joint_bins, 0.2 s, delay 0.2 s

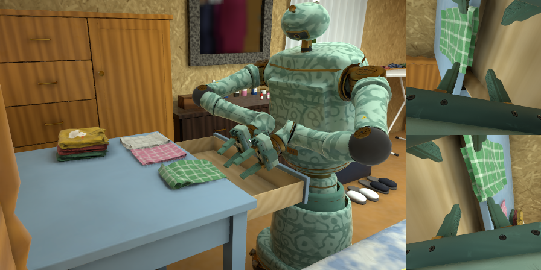R joints 92 11 -111 122 51 -127 69, 501 13 825, 89 11 -44, 44 -1 90, 49. L joints 82 38 -105 136 29 -113 47, 502 107 821, 89 -11 -44, -44 1 -90, 49. Torso joints 192. Base. Camera 1046 801 1204, -48 -82 -30, -86 51 -1

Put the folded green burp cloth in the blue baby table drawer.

130 127 119 117 113 140 127 157 129 126 123 115 112 140 127 157 128 128 128 128
